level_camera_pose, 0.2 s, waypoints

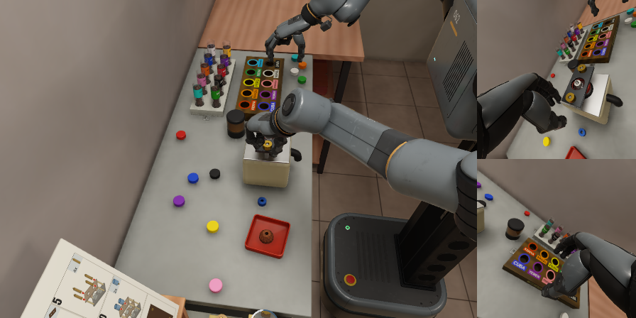R 135 646 968, -1 100 0, -99 -1 16, 73, tips 17 2 123, 28 91 125, 6 91 125, -13 40 67. L 56 641 581, 1 100 -1, 69 -1 -72, 32, tips 17 -23 123, 26 -71 125, 6 -71 124, -13 -40 67. Base. Camera 1642, -2 76 65, 100 2 0
R534661492499600500401499516073t500500500i500500500m500500500r500500500 L514660395501600499569499428032t500500500i500500500m500500500r500500500 B500500500

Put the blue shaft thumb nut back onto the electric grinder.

Ri500501500m500501500 L513663392501600500578499438032
